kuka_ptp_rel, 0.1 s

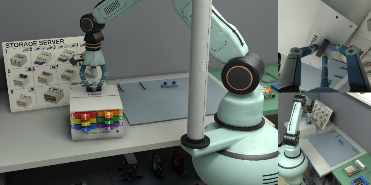R joints -37 37 86 0 54 55, 440 350 148, -4 3 -100, 95 -30 -5, 36, tips 0 -27 146, 22 13 146, -22 13 146. Torso joints 317. Base. Camera -859 803 763, 81 -41 -43, -44 -90 2

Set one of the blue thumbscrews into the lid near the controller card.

PTP_REL {A1 -0.02, A2 -0.34, A3 -0.22, A4 0.00, A5 0.57, A6 0.02}
GRIP(36.7)
